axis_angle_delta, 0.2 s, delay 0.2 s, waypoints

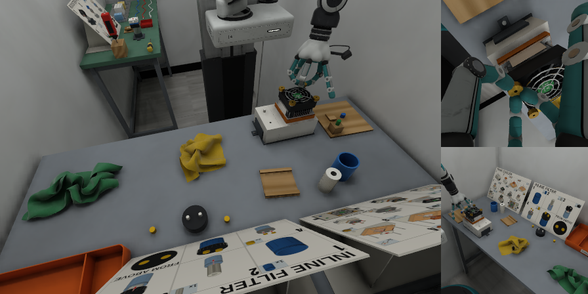R 419 157 148, 22 -20 -96, 16 -96 24, 14, tips 0 -15 131, 100 -32 140, 8 14 133, -7 13 131, -90 -29 145. Base. Camera 979 -234 578, -64 9 -76, 20 98 -6

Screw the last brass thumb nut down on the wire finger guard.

position: 0.3 -0.1 -0.1; rotation: 0.20 -0.20 -0.96 21.4; thumb: 0.0 -0.1 0.0; index: 0.0 0.0 0.0; middle: -0.1 0.0 0.0; ring: 0.0 0.0 0.0; little: 0.0 0.0 0.0
base: 0.0 0.0 0.0
